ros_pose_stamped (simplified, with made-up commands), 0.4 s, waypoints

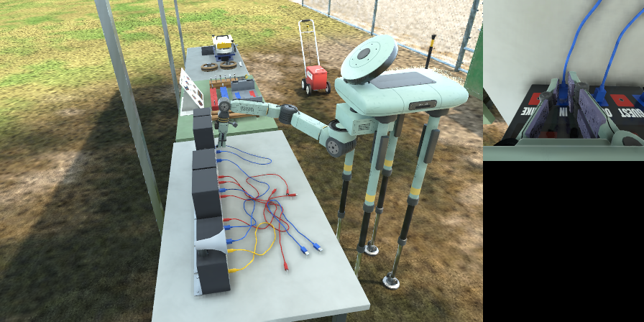R 809 -348 883, 17 0 -99, -2 100 0, 15. Base. Camera 831 1346 1808, -7 -85 -53, -99 12 -7
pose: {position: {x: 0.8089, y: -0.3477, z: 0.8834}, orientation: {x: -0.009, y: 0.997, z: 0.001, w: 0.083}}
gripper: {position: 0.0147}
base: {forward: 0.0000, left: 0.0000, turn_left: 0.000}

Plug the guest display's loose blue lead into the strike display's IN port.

pose: {position: {x: 0.8242, y: -0.3476, z: 0.8834}, orientation: {x: -0.010, y: 0.995, z: -0.002, w: 0.101}}
gripper: {position: 0.0000}
base: {forward: -0.0002, left: 0.0000, turn_left: 0.000}
